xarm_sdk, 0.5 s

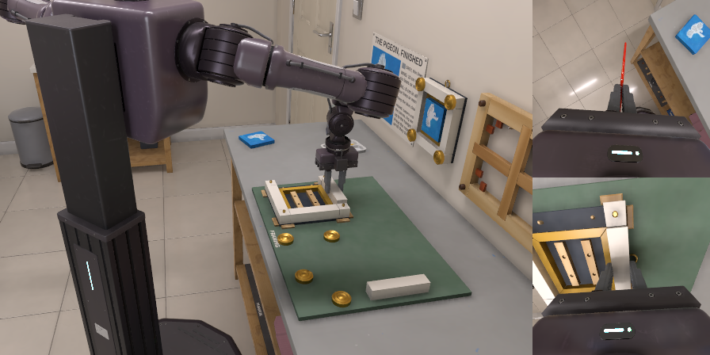R 450 -310 58, 0 0 -100, 71 -71 0, 29. L 440 362 197, 41 8 -91, 18 -98 0, 3. Base. Camera -651 -784 725, 74 48 -47, 55 -84 1
right.set_servo_cartesian([449.6, -310.1, 58.3, 180.0, 0.0, 44.9])
right.set_gripper_position(222)
left.set_servo_cartesian([440.0, 362.3, 196.6, -179.9, -24.9, 10.2])
left.set_gripper_position(26)
base.move(0.0, 0.0, 0.0)

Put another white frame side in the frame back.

right.set_servo_cartesian([448.7, -308.5, 46.0, 179.8, 0.1, 45.0])
right.set_gripper_position(0)
left.set_servo_cartesian([439.5, 362.1, 197.0, -179.9, -24.9, 10.2])
left.set_gripper_position(0)
